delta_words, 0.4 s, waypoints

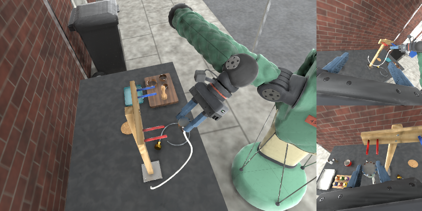R 28 484 328, -72 62 -31, -40 0 92, 39. L 272 403 -65, -86 25 45, 42 -16 89, 110. Camera 1787, -8 77 63, 99 10 0

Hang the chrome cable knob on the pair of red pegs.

R left 33 near 6 tipaway 0 close 10 L up 1 away 2 tipaway 0
